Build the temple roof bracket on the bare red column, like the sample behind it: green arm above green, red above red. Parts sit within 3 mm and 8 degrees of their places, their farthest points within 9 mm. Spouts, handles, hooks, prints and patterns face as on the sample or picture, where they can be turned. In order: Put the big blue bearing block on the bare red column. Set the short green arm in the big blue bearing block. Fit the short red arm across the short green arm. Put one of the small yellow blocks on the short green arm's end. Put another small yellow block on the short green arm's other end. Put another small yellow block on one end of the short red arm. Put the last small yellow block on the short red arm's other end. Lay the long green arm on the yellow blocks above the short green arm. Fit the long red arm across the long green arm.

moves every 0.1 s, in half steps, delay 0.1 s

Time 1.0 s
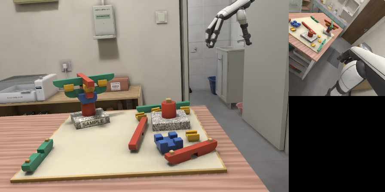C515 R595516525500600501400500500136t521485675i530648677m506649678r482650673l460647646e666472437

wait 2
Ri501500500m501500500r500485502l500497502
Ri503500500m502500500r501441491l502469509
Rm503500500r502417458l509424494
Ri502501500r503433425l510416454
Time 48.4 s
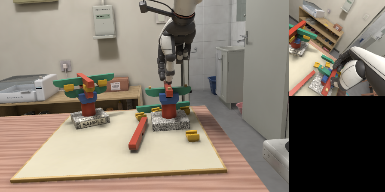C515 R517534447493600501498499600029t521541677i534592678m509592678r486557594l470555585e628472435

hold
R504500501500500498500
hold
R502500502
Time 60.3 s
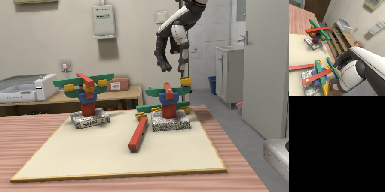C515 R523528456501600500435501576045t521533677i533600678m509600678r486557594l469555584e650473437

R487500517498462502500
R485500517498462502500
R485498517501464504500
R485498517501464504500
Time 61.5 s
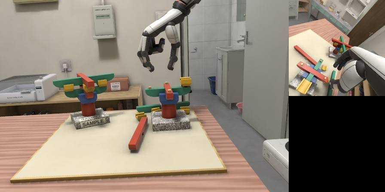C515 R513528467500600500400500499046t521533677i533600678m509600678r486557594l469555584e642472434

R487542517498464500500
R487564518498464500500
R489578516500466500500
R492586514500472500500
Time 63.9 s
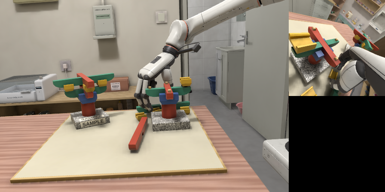C515 R508566472500600500409500459046t521533677i533600678m509600678r486557594l469555584e623473443

R502520500500500500500t500506500i500495500m500495500
R502510500i501495500m500495500
R502502500t500505500i501495500m500495500
Rt500504500i500495500m500495500
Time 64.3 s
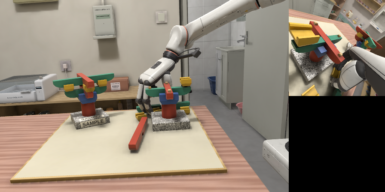C515 R509570472500600500409500459035t521538677i534595678m509595678r486557594l469555584e622473444

Rt500504500i500494500m500495500
Rt500500499i500498500m500499500
Rt500505498i499498499m500499499r500501499
Rt501511497i499497498m500497498r500500496l501501497
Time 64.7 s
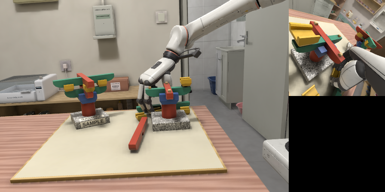C515 R509570472500600500409500459030t521539677i534591678m509591678r486557594l469555584e622473444

R500496500t501514497i499495498m500495498r500500496l501501496
R500486500r500500496
R502470500t501511498i499494499r500500496l501501496
R502444500r500500496
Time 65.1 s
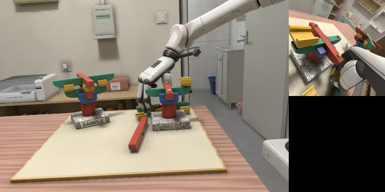C515 R509568472500600500409500459028t521542676i534591678m509591678r486557589l470556580e622473444

R500422500r499501496l501501497
R500410500r499501496l500501497
R500410500
R499408492500504500500r500501496l500501497
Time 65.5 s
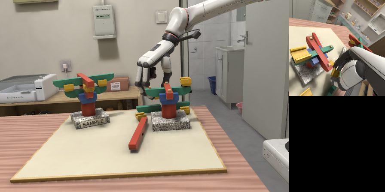C515 R509552472500600500409500459028t521542676i533591678m509591678r486558584l470558576e626472442

R495410483500510500500
R492424465500518500500r500502498l500501498
R487442447500526500500
R485466436500532500500r499502499
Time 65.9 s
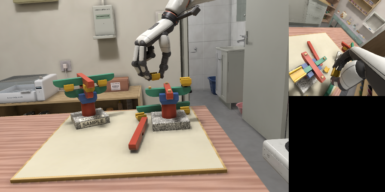C515 R507534467500600500405500469028t521542676i533591678m509591678r486559581l469559573e630472440

R484486428500536500500
R485506434500534500500
R486514444500528502500
R491516459498520502500
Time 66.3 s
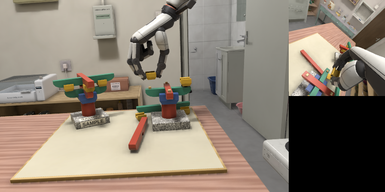C515 R504532452501600501400501494028t521542676i533591678m509591678r485560580l469559573e636472437

R496514474498512500500
R500510488500506500500
hold
hold
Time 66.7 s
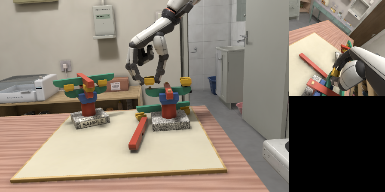C515 R502535447501600501400500503028t521542676i533591678m509591678r485560580l469559573e637472436

hold
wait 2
R502500502498500500500
R502502502
R502504502498498502500
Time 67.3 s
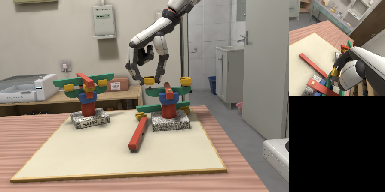C515 R502535448500600500400500503028t521542676i533591678m509591678r485560580l469559573e637472436

R502506500
R502506500
R500504500
R502504500
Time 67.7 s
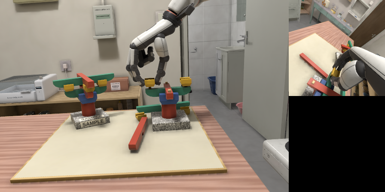C515 R503537447499600500400499502028t521542676i533591678m509591678r485560580l469559573e638472436

R502506500
hold
hold
hold
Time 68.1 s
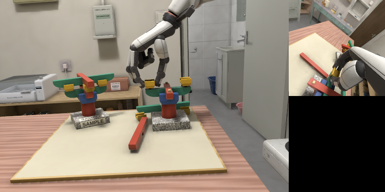C515 R502538447499600499400499502028t521542676i533591678m509591678r485560580l469559573e638472436

Rt500505499i500497499m500497499
R502500502500502500500t500499500i500499500m500499500
Ri500501500m500501500
Rt500499500i500502500m500502500
R500498500500498500500t500499500i500503500m500503500
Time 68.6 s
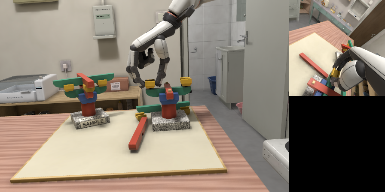C515 R503538447499600500400499502031t521540677i534592678m509592678r485560580l469559573e638472436

R500494500t500501500i499500500m500500499
R503486504t500495500i500505500m500505500r500499501l500499501
R509474507498500500500t500494500i500506500m500506500r500499502l501497504
R521462517496502501500r500498509l502496505
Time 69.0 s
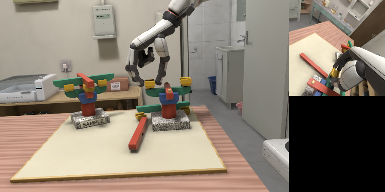C515 R503536448499600499400499502037t521537677i533596678m509596677r486559581l469559573e638472436

R535456528496502499500r500500507l501498507
R554468545494502499500r500499504
R571484557490502500500r500500503l500500505
R583500567490502500500r500500503l501500503
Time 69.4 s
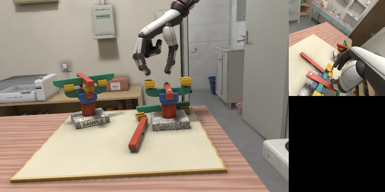C515 R512529455499600495400499503045t521534677i533600678m509600677r486558589l469556581e643472435

R583510567489502498500r500500503l501500503
R578528562489504498500r500500503
R569548557491504497500r500499502
R550566540495502497500
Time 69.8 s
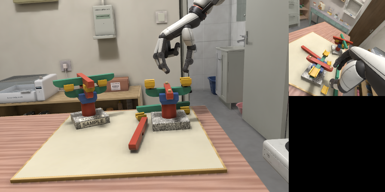C515 R529533468498599487400498505045t521533677i533600678m509600677r486558593l470556585e651473428

R533578525497500496500r500499501
R516584509
R506586501
R500574490
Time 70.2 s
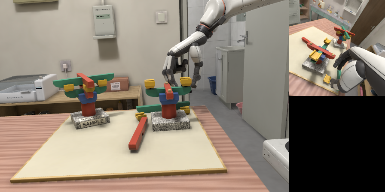C515 R535549472499599484400500505045t521533677i533600678m509600677r486557594l470556585e651473425

R497562484
R498542488
R501526496
R502510500
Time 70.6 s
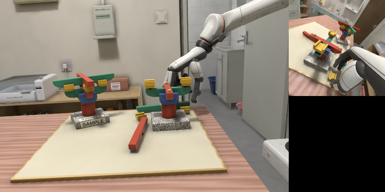C515 R535561470500599485400500505045t521533677i533600678m509600677r486557594l470556585e650473427

R500504500
hold
hold
R502512500
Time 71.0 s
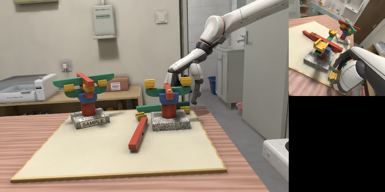C515 R534562470499599485400500505045t521533677i533600678m509600677r486557594l470556585e650473427

R502528500
R500536500
R500532500t500503500i500497500m500498500
R502520500t500505500i500494500m500496500
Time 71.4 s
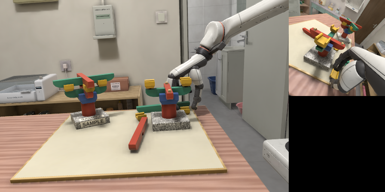C515 R534568470499599485400500505045t521534677i533600678m509600677r486557594l470556585e649473428

R502510500
R500502500t500504500i500494500m500496500
Rt500504500i500494500m500496501
Rt500504500i500494500m500496500
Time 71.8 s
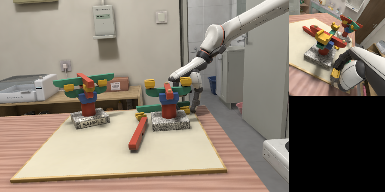C515 R534570470499599485400500505033t521539677i533592678m509596678r486557594l470556585e648473428

Rt500499500i500499500m500495500
R502502500m500494500
hold
R502500500m500494500
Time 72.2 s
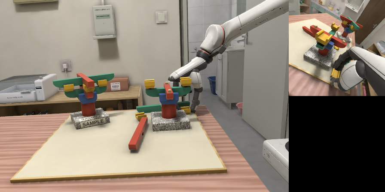C515 R534570470499599485400499505031t521538677i534591679m509592679r486557594l470556585e648473428

R502490500t501503499i500497499m499498499
R502476500t501509498i500495499m499497498r500501498l500500498
R500448500t501514497i499494498m499496497r500500496l501500496
R498426500t500510498i499496499m500496498r500500496
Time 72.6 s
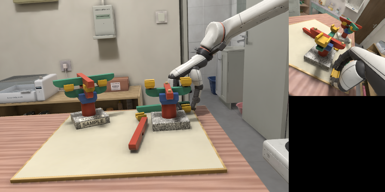C515 R535567470499599485400500505029t522539676i534589678m509590678r486557593l470556584e649473428

R498414500500504498500t500510498i499495499r500500496l501501496
R496410499500508498500t500511498i499494499m500495499r500500496l501501496
R493412497500514500500t501513497i499493498r500501496
R489414496498522500500m500494498r500501496l500501497
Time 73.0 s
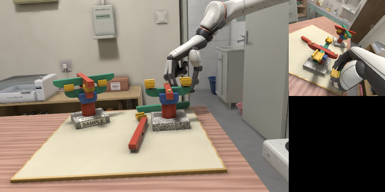C515 R534548470499599485400500510028t521540676i533589678m509590678r486557587l470557578e653474425

R489424494498530500500r500501496l500501497
R487442494500534500500r500501496l500501497
R486468492500536500500
R485490493500536500500r499501497l500501498
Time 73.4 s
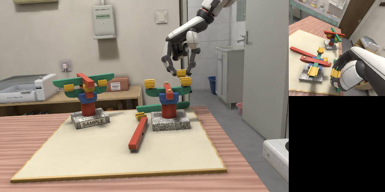C515 R532533468495599485406500533028t521540676i533589678m509590678r486558582l470558574e658475425

R485498493500536500500
R486498492500536500500r499502498l500501499
R488498492500538500500
R486500490500538500500
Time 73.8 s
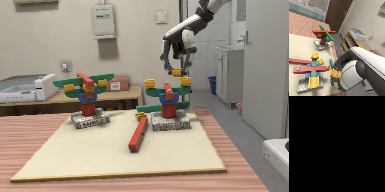C515 R528533467491599487419500558028t521540676i533589678m509590678r486560580l469559573e661476428

R486500492500536500500
R486500492500536500500
R486502492500536500500
R486502492500538498500
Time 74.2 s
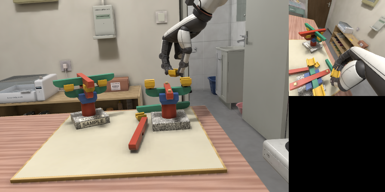C515 R525533466487599490438500579028t521540676i533589678m509590678r486560580l469559573e660475432

R488500492500538498500
R488502492500536498500
R486502492500536498500
R486502492500536498500
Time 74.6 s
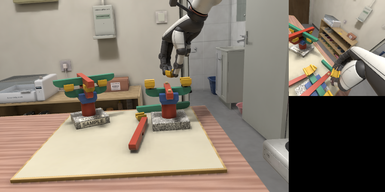C515 R522533464484599494463500593028t521540676i533589678m509590678r486560580l469559573e653473436

R486502492500536498500
R489502494500536498500
R489506494500532498500
R491510493500526498500
